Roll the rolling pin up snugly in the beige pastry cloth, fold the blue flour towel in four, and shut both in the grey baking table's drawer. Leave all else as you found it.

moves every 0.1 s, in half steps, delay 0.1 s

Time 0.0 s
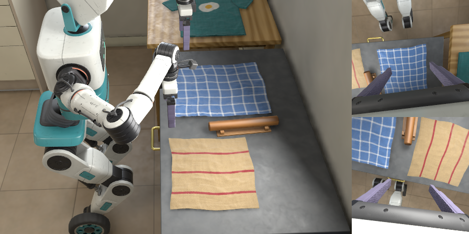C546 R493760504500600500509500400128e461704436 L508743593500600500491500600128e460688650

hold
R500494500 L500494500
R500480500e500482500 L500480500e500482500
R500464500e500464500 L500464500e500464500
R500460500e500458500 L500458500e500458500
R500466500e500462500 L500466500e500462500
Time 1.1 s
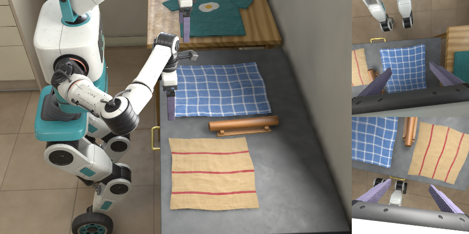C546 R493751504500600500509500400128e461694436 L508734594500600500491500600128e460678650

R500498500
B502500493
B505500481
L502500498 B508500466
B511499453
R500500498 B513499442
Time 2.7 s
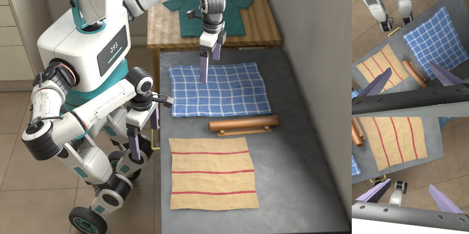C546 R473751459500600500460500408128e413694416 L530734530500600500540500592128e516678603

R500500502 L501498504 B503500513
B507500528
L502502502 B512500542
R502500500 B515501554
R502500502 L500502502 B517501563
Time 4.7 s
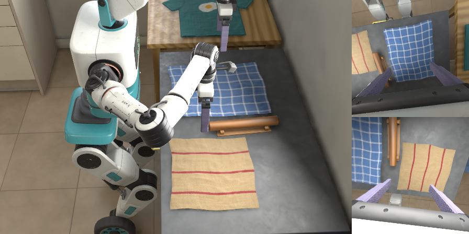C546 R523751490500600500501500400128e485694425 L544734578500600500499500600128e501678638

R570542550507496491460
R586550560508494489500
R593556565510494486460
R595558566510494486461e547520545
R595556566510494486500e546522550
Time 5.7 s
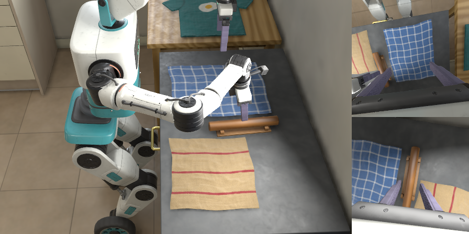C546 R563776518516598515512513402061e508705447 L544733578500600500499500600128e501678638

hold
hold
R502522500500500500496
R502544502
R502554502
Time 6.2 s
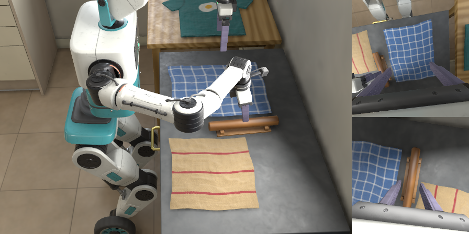C546 R564779518517597516512514402061e508706448 L544734578500600500499500600128e501678638

R504552501
R505544503
R505534503
R505530503
R505528503
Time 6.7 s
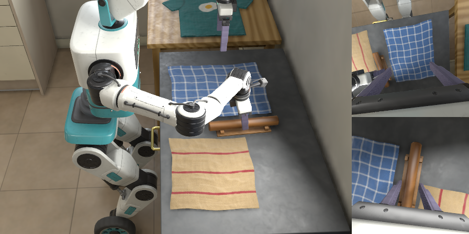C546 R565791519517597516512514402057e509712449 L544734578500600500499500600128e501678638

R503518504
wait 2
R500500500500500500460
R500500500500500500460
R500500500500498500460
hold
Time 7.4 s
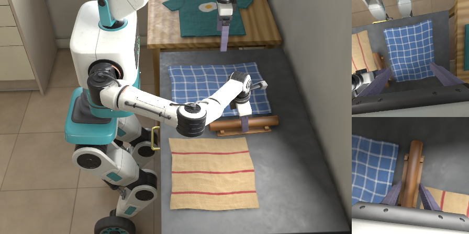C546 R566794520517597516511514402057e510714450 L544734578500600500499500600128e501678638

R500500500500500500460
R500500498500502500490
R500500498500500500490
R500500500500500500490
hold
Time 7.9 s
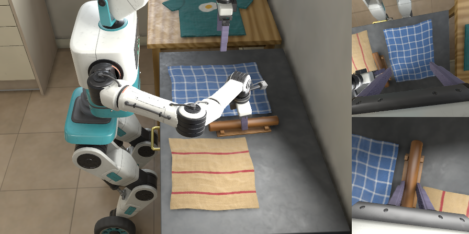C546 R566794520517597516512514402037e510714450 L544734578500600500499500600128e501678638

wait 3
R498472500 L490510489498488502460
R496444499 L478522475497476505460
R490430489500506500500 L468532464495466505460
R480438477498518500500 L463538457491460507500
R469460458498538502500 L461542455491458507460
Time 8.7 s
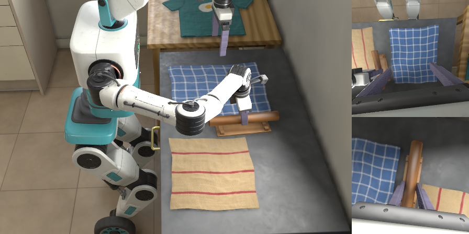C546 R564785519517597515510514401037e509710448 L540738573498600497483502598120e502679638

R461482445497554505500 L461542455491456507460
R458494436495560505500e472480464 L460540453491454509460e502502498
R453498432495562505500e470484462 L460540453491454509460
R451500431497564505500e468488462 L460540453491456507466
R451500431497564505500 L460540453491456507500
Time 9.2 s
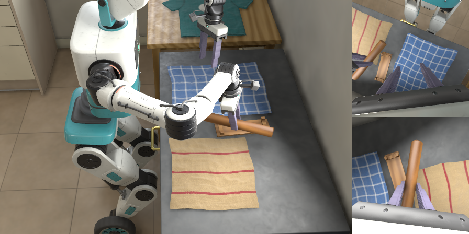C546 R554779504519598503462510408037e502704438 L529749560493599488443506582056e503680637

R451500433495564505500 L463542455491456507500
R451500433495564505500 L463542455491456507500
R451500433495562505500 L463540455491456507500
R449500433495562505500 L462540453491456507500
R447502433495564505500 L462540453491454509500
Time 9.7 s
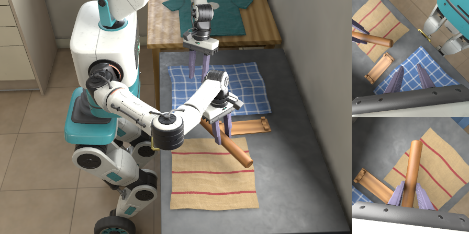C546 R540780485512599489416505446037e493703429 L519761547494597477414507551044e505681635

R448506437497562505500 L463540455491454509500e506488471
R449514447496552503500 L465540457491456507500
R450526461496540503500 L467536458493458505500
R454536477498522502500 L472530466493466505500
R464538489 L480522475495474505500
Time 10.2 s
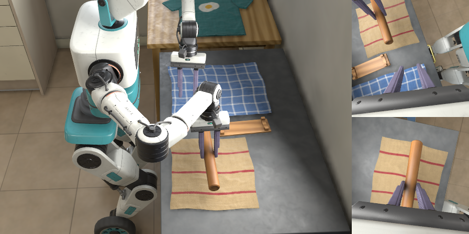C546 R526783469501598482400501496037e482706421 L509772535499595468401502511044e506678625

R479522497 L490512487
R494506499 L497504496498496500500
hold
L500498502500500500500
hold
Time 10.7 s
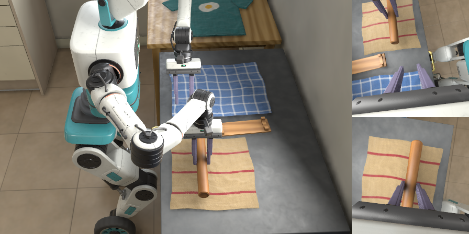C546 R521789468500598482400500499037e479708419 L506775532500594465400500499044e507677622

R500502500
R498522500
R498540500
R498540498e509504507
R500528500500500500515e504502501
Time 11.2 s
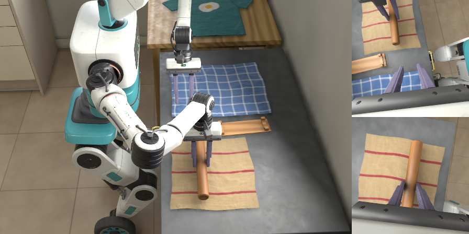C546 R521793468500598481400500498037e480710419 L506775532500594466400500499044e507677622

R500514500
hold
hold
hold
hold
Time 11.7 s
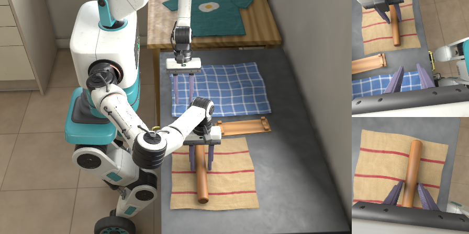C546 R521797468500598481400500498052e481711419 L506775532500594466400500499044e507677622

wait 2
R500472500 L493510483
R497444496500500500492 L487520466
R481444479506500501500 L480528450
R463458457514500500500 L476532439e508502420
R448476437520500501500 L474534433
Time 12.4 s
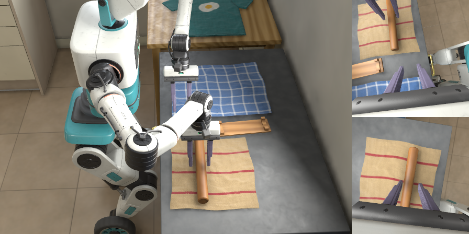C546 R518787464500599485400500498047e476709417 L503780523500594466400500499044e508678613

R438492429524500500500 L472534434
R436500425525500502500 L476534437
R438502425523500503500 L482534438
R443514434520500501500e382536510 L487532441
R451530445518500501500 L490530445
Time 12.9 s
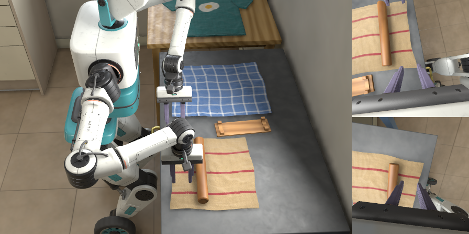C546 R501786445500600507400500498044e436716409 L497789506500594466400500499044e509683591

R473544468 L493524455e500534460
R490548487 L495520466e505536477
R500530498 L499510480498498500500e504526489
R500510500500500500500 Le501508496
hold
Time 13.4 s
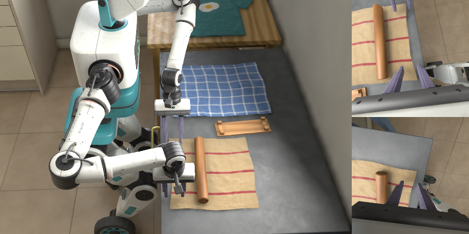C546 R496795439500599514400500498044e424720411 L495794496500594466400500498044e509691581

L500500502
R500502500 L500502502
R500514500 L502514502e509524505
R500526502 L502526502500502500500e516544510
R500528502 L502528500e510540502
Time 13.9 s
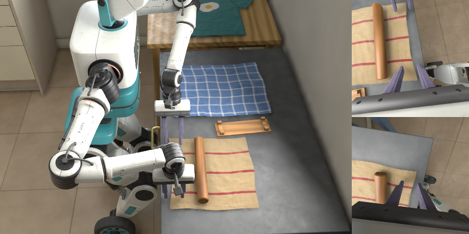C546 R496797439500599514400500498044e424720411 L495797496500594466400500498044e510693582

R500520500 L500520500e506528501
R500510498 L498510500e505516503
hold
L500502502
R500500500500502500460 L500502502502500500460
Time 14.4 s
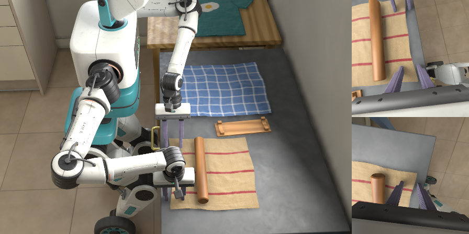C546 R496801439500599514400500498044e425720410 L495800496500594465400500499044e512700583

R500500500500502500460 L500502502502500500460
R500500500500500500460 L500502500500500500460
R500500500500500500470 L500502500500500500460
L498502500500500500490
L498502500500500500495
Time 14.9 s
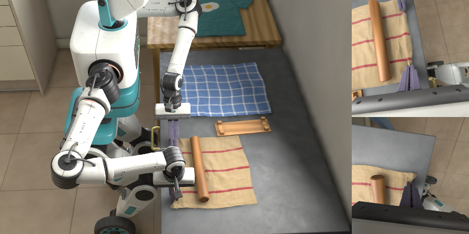C546 R496801439500599514400500499002e425720410 L496800496501594466400500499003e512699583

hold
hold
hold
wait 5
R516480502500496502500 L509478503500496502500
R533456505498490502500 L519454503501490504500
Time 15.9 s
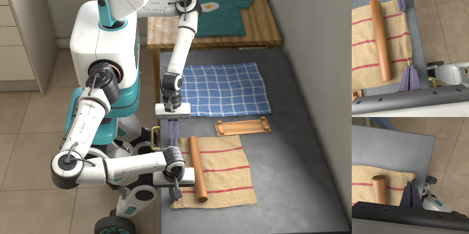C546 R496801439500599514400500499002e425720410 L495800496501594465400501499002e512699583

R543446505499488504500 L529444504501488506500
R547446505499490504500 L537446504501488506500
R554456506499492508500 L547460505500492510500
R562468507500494510500 L557476505498496514500
R568486508498496512500 L564492506498498514500
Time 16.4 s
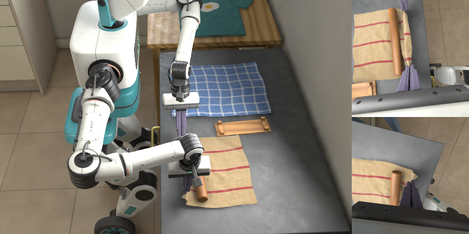C546 R506789440496599513400497491002e441716409 L503788497500594466401496490002e513696590

R568500508498500514500 L564502508498500514500
R566506508498500514500 L562508507498500512500
R564508506498500512500e591480528 L560510507498498512500
R562512507498500512500 L555512506498498512500
R557514505498500512500 L551516504498500512500
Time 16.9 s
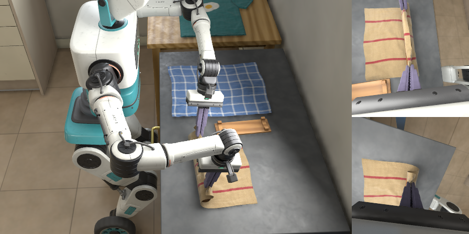C546 R526787442480597512402481489002e468709413 L521787499486592464402481489002e516708595

R541526504497500509500 L535526503499500508500
R523534503499500504500 L516534502
R506538499 L502538500500500500500
R496538499500500500522 L496534499500500500522
R496524499 L496522501
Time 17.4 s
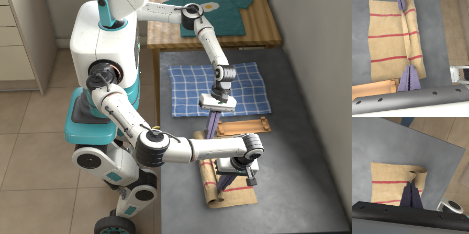C546 R536794443473596511404474489002e483711421 L529795500480591463404474489002e516717593

R498508498 L498508500
hold
hold
hold
hold
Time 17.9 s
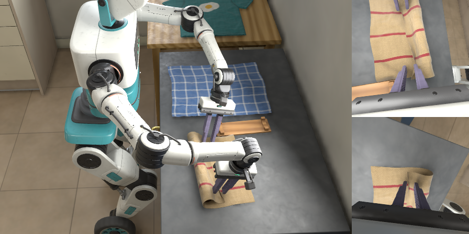C546 R535798443473596511404474489024e483712421 L529797500480591463404474489024e516718593

hold
hold
R506476501501500496500 L508470501501500494500
R512452502500498490513 L517442505502500490518
R505444509502492488500 L529436530502496488500
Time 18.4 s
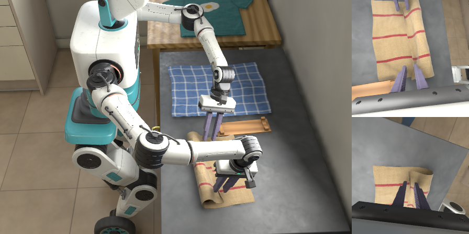C546 R536794443475596511403477489024e482711420 L530793500482592464403477489024e516716593

R495452517502484488500 L541450558502492490500
R478470526500470490500 L554474589505488493500
R461488536501458492500 L559498610506484497500
R453496540501452494500e476494489 L563510620506482497500e497486583
R452498542501450496500 L563512622508482497500
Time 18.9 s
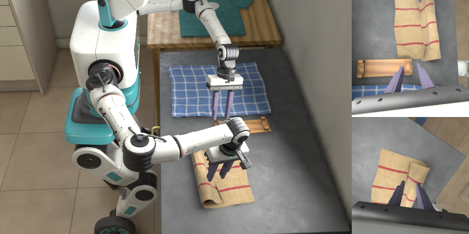C546 R530785450483598507408487463037e474708416 L543785522493594466404485478042e517707609

R452498542501450496500 L563508620508482497500
R452498542501452496500 L563510620506482497500
R452498542501452494500 L561510620506484497500
R453500540503452493500 L561510622508484499500
R457500537503456495500 L563510622508482497500
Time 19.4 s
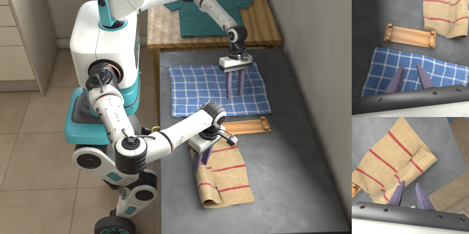C546 R518785461487599501431491428037e469708414 L559787552501595470408489463042e513706630

R464498532502464498500 L563510620508482497500
R479498519500480498500 L563510620508482497500
R493500505500494500500 L563508620506482497500e489502524
L563510620506482497500
L563508620507482495500
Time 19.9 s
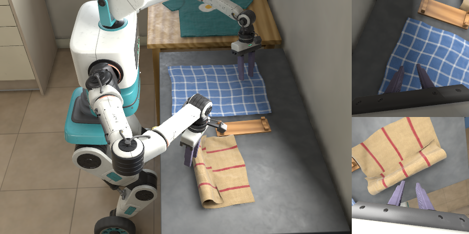C546 R511784467490599499452494412037e467709413 L578790589508597477416494446042e509708640

L561510618508482497500
L558508615508484497500
L548506590506486497500
L534504564504490497500
L517504534
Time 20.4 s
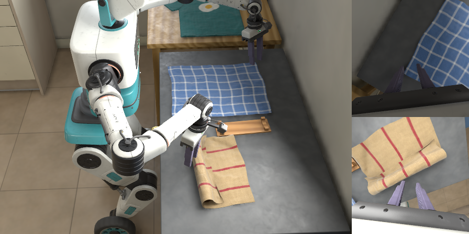C546 R511784467490599499452494412037e467709413 L592792617513598483425498434042e510713639

L507500509502498498500
L502500500
hold
R502502500
R508514501500496500500
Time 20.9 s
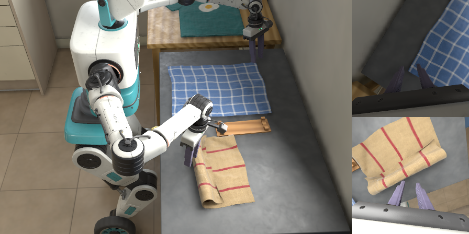C546 R511784467490599499452494412037e467709413 L594793621514598484426500432042e511714638

R512528500500494500500
R508532501500496500500
R508528501e511498504
R529516504
R552506508
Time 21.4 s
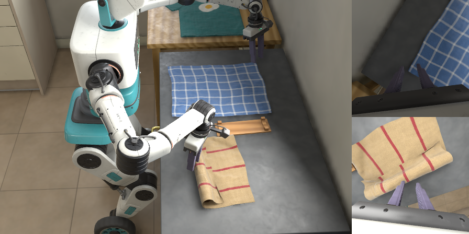C546 R514791467490599498455494411037e470709414 L594793621514598485426500432042e511714638

R562506509
R562504509
R560504509
R562504509
R564504508
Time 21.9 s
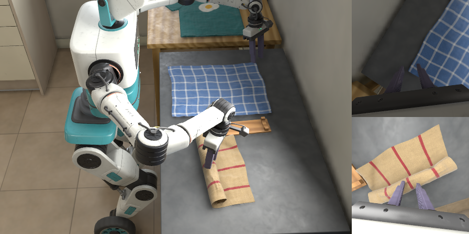C546 R529792469489599499455494411037e482708421 L594793621514598485426500432042e511714638

R562506509e544494534
R560512509
R556510510
R537480506
R510450500
